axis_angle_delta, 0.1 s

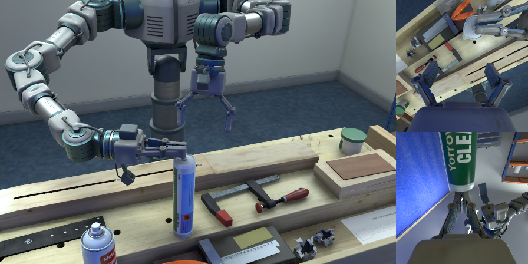R 667 -138 243, 38 92 0, -92 38 1, 3. L 617 -67 258, 22 -13 -97, -50 -87 0, 96. Base. Camera 1361 -336 722, -81 28 -51, 31 95 3

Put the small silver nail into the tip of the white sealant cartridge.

right position: 0.0 0.0 -0.1; rotation: 0.89 -0.44 0.04 0.2; gripper: 0.0
left position: 0.0 0.0 0.0
base: 0.0 0.0 0.0
